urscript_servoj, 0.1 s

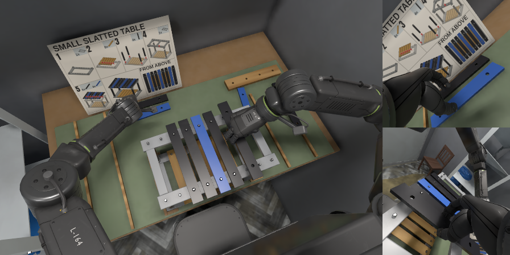R joints 58 58 -59 132 92 -69 -21, 358 -107 269, 0 -1 -100, 2 100 -1, 25, tips 12 20 104, 20 57 106, 6 57 106, -9 36 47, -18 35 43. L joints 77 28 -110 70 48 -41 71, 646 153 79, -1 0 -100, -100 1 1, 35, tips 13 -16 105, 20 -63 106, 5 -64 106, -8 -33 55, -18 -33 50. Torso joints 851. Base. Camera 212 102 847, 35 -15 -92, -35 -94 2
servoj([1.0124, 1.0141, -1.0269, 2.3124, 1.6137, -1.2029, -0.3699]) # right
rq_move(177) # right
set_thumb([0.012, 0.020, 0.104]) # right
set_index([0.020, 0.057, 0.106]) # right
set_middle([0.006, 0.057, 0.106]) # right
set_ring([-0.009, 0.036, 0.047]) # right
set_little([-0.018, 0.035, 0.043]) # right
servoj([1.3478, 0.4815, -1.9240, 1.2248, 0.8356, -0.7114, 1.2311]) # left
rq_move(145) # left
set_thumb([0.013, -0.016, 0.105]) # left
set_index([0.020, -0.063, 0.106]) # left
set_middle([0.005, -0.064, 0.106]) # left
set_ring([-0.008, -0.033, 0.055]) # left
set_little([-0.018, -0.033, 0.050]) # left
set_torso([0.851])
set_base([0.000, 0.000, 0.0000])

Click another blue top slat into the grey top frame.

servoj([0.9969, 0.9840, -1.0450, 2.2981, 1.5862, -1.1927, -0.3872]) # right
rq_move(224) # right
set_thumb([0.013, 0.042, 0.097]) # right
set_index([0.019, 0.046, 0.102]) # right
set_middle([0.004, 0.047, 0.101]) # right
servoj([1.3142, 0.4588, -1.9184, 1.1801, 0.7995, -0.6989, 1.2601]) # left
set_thumb([0.012, -0.016, 0.105]) # left
set_middle([0.005, -0.063, 0.106]) # left
set_little([-0.018, -0.032, 0.050]) # left
set_base([0.000, 0.000, 0.0001])
